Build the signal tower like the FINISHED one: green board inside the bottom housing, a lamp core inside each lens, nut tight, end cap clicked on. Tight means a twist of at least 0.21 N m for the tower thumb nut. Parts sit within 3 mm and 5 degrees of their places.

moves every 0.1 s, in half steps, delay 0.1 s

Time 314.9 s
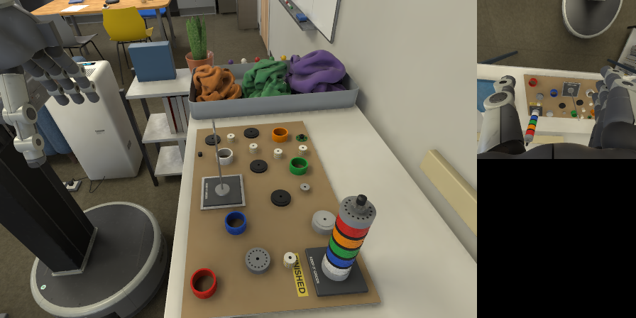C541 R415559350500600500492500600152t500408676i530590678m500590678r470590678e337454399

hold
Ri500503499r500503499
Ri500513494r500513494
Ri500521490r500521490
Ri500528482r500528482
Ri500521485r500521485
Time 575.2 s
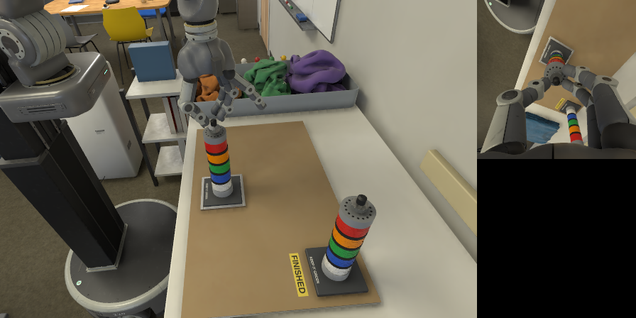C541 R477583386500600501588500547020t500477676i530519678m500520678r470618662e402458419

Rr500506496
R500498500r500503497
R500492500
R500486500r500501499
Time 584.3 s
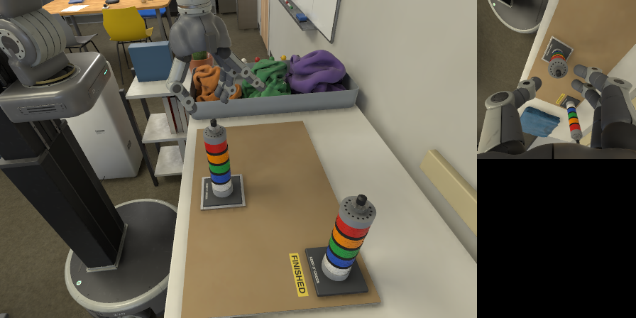C541 R474571385500600500588500547059t500458676i530540678m500540678r470622660e396456421

R418452489
R411460487r500502498
R427472489
R449480494
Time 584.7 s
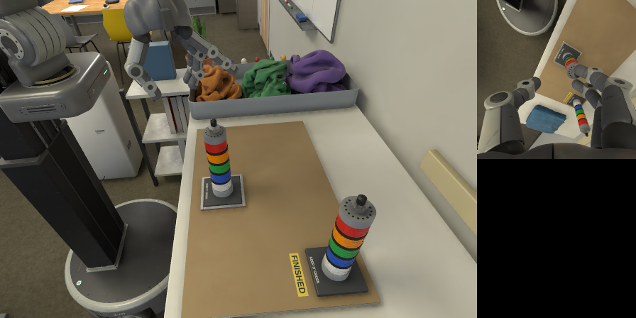C541 R455560382501600499588499547060t500457676i530541678m500541678r470625657e375450425

R474492498
R493498498
hold
hold
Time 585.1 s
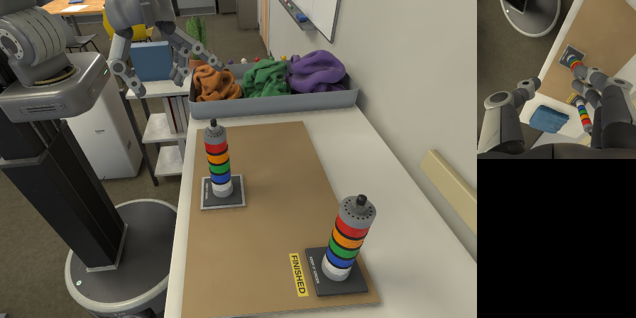C541 R452559382500600500588500547060t500457676i530541678m500541678r470625657e372450425

hold
hold
hold
hold
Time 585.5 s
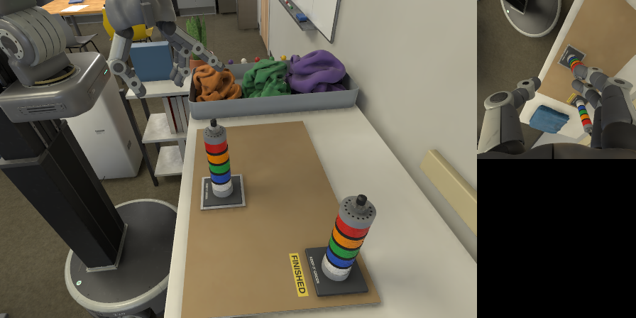C541 R452559382500600500588500547060t500457676i530541678m500541678r470625657e373450425

hold
hold
hold
hold
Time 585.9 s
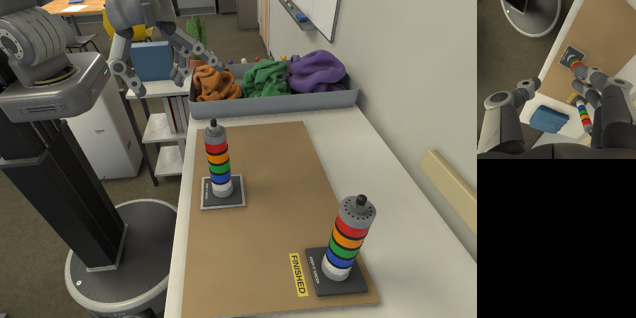C541 R452559382500600500588500547060t500457676i530541678m500541678r470625657e373450425

done
